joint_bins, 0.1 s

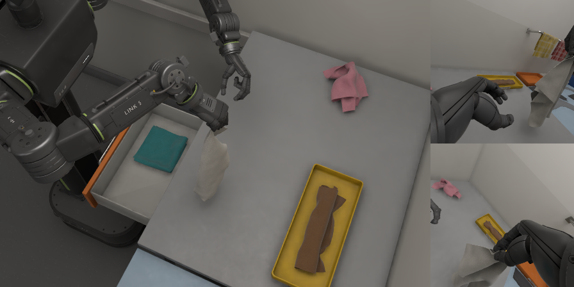R joints 118 25 -102 94 83 -69 62, 566 -23 1217, 0 0 -100, 98 18 0, 0, tips 11 31 105, 20 40 105, 6 43 106, -9 36 47, -18 35 43. L joints 84 67 -97 110 104 -18 45, 535 152 1085, -4 -82 -57, -100 4 1, 28, tips 13 -19 104, 20 -59 105, 5 -60 105, -8 -34 55, -18 -32 51. Torso joints 793. Base. Camera 806 -534 2172, -20 42 -88, 91 41 -1

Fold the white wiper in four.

126 130 130 128 130 132 117 0 128 128 128 128 128 128 128 128 128 128 128 128 128 128 128 129 127 127 129 126 130 137 89 128 128 128 128 128 128 128 128 128 128 128 128 128 128 128 128 128 128 128
